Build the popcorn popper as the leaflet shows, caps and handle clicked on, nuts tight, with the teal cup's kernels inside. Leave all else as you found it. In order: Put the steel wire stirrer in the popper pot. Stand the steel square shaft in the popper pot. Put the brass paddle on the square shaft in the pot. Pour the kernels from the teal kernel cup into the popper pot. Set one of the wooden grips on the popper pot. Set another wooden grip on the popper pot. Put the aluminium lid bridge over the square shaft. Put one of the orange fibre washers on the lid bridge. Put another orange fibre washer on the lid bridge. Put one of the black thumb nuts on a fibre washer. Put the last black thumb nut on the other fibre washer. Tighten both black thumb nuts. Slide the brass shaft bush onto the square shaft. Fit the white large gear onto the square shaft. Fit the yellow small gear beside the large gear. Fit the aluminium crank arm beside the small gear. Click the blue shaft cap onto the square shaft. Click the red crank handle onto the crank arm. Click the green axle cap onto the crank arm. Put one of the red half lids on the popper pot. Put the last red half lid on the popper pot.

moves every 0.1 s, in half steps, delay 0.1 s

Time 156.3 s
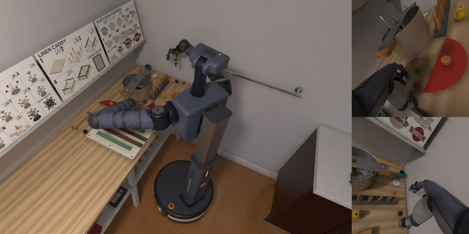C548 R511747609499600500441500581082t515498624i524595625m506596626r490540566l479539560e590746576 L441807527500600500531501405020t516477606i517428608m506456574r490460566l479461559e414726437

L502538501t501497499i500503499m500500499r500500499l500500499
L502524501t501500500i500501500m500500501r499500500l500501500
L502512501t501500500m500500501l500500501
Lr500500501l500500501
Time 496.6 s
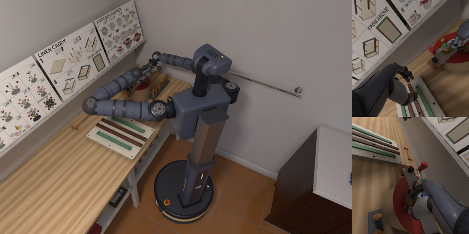C548 R461775580500600501408500461015t517534623i524564625m506565624r490543556l478541551e555723562 L439744517500600500585500447034t515478625i524429625m506428625r490460566l479461559e412703440

hold
R502500501
R502502501
hold
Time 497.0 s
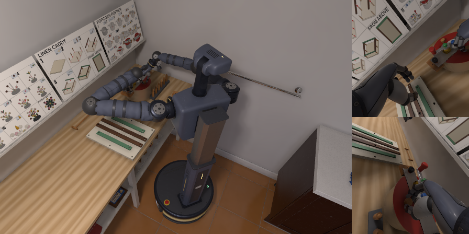C548 R461775580500600501408500461015t517534623i524564625m506565624r490543556l478541551e555723562 L439744517500600500585500447034t515478625i524429625m506428625r490460566l479461559e412703440

hold
R500498500
R501496498
R501498498500502500500
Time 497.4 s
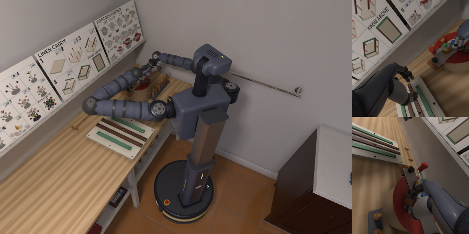C548 R461775580500600501408500461015t517534623i524564625m506565624r490543556l478541551e555723562 L439744517500600500585500447034t515478625i524429625m506428625r490460566l479461559e412703440

hold
hold
R500500500
hold
R500500500
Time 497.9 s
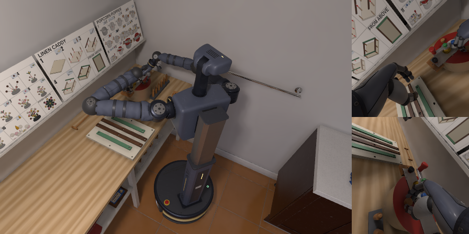C548 R461775580500600501408500462015t517534623i524564625m506565624r490543556l478541551e555723562 L439744517500600500585500447034t515478625i524429625m506428625r490460566l479461559e412703440

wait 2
Rt501510497i499494499m500494498
Rt501500500i500499500m500499500
Rt500499500i500501500m500501500
Rt500498500i500503500m500503500
Rt500497500i500504500m500504500
Rt500492500i500506500m500506500r500499502l500499501
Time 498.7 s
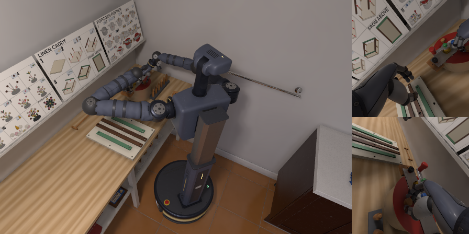C548 R461775580500600501408500461020t516532624i524567625m506567625r490543556l478541551e555723562 L439744517500600500585500447034t515478625i524429625m506428625r490460566l479461559e412703440

Rt499492500i500504500m500503500r500500504l500499504
Rr500499504l500499503
Ri499500500r500497504l501499505
Rt499498500r500497504l501499504
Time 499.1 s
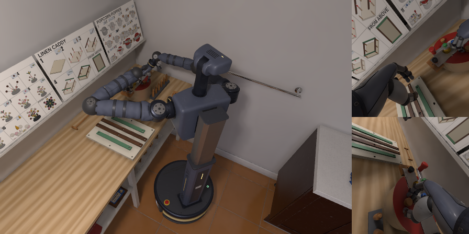C548 R461775580500600501408500462032t516524624i525571625m506571625r490542560l478540554e555723562 L439744517500600500585500447034t515478625i524429625m506428625r490460566l479461559e412703440

Rt499499501r500498504l501499504
Rr500500502l500500502
Rr500500502l500500501
Rr500501501
